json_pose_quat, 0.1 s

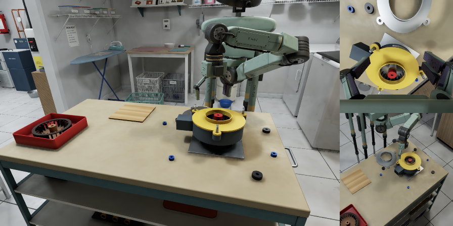R 619 -81 160, 1 0 -100, -54 84 0, 120. Base. Camera 1412 -30 456, -87 -26 -42, -27 96 -3
{"arm": {"position": [0.619, -0.081, 0.160], "rotation": [0.003, -0.280, 0.960, 0.000], "gripper": 0.120}, "base": [0.000, 0.000, 0.000]}

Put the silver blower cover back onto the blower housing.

{"arm": {"position": [0.571, -0.100, 0.155], "rotation": [-0.001, -0.391, 0.920, 0.001]}}
